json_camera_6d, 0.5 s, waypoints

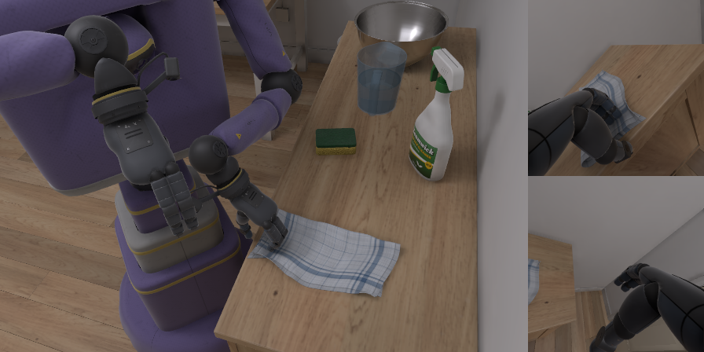R -122 27 558, 9 71 70, 44 60 -67, 83, tips 17 -11 104, 26 92 107, 7 92 107. L -7 122 841, 8 70 71, -89 -28 37, 39, tips 17 -13 106, 26 -68 106, 7 -68 106. Camera 1492, -9 -71 -70
{"right": {"position": [-0.122, 0.027, 0.558], "rotation": [0.895, -0.367, 0.252, 0.435, 0.603, -0.669], "gripper": 0.083, "thumb": [0.017, -0.011, 0.104], "index": [0.026, 0.092, 0.107], "middle": [0.007, 0.092, 0.107]}, "left": {"position": [-0.007, 0.122, 0.841], "rotation": [-0.453, 0.662, -0.597, -0.888, -0.276, 0.367], "gripper": 0.039, "thumb": [0.017, -0.013, 0.106], "index": [0.026, -0.068, 0.106], "middle": [0.007, -0.068, 0.106]}}

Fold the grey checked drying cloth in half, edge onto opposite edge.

{"right": {"position": [-0.122, 0.027, 0.558], "rotation": [0.895, -0.367, 0.253, 0.435, 0.603, -0.668], "gripper": 0.083, "thumb": [0.017, -0.011, 0.104], "index": [0.026, 0.092, 0.107], "middle": [0.007, 0.092, 0.107]}, "left": {"position": [-0.042, 0.121, 0.866], "rotation": [-0.456, 0.663, -0.593, -0.804, -0.022, 0.594], "gripper": 0.039, "thumb": [0.017, -0.013, 0.106], "index": [0.026, -0.067, 0.107], "middle": [0.007, -0.067, 0.107]}}
